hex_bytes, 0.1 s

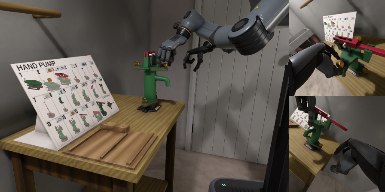R 251 150 1167, -27 95 -16, -96 -25 14, 24, tips 17 19 123, 26 74 125, 6 44 75, -13 40 66. L 97 109 977, -11 97 21, 77 -5 63, 19, tips 17 -22 124, 26 -70 125, 6 -44 75, -13 -41 67. Base. Camera 326, 0 26 97, 100 -1 0

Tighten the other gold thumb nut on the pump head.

7F77FC7FC800800800BFB80080080080080080080080080080080080081180E805800800800CD2800800800800800800800800800800800800800800800
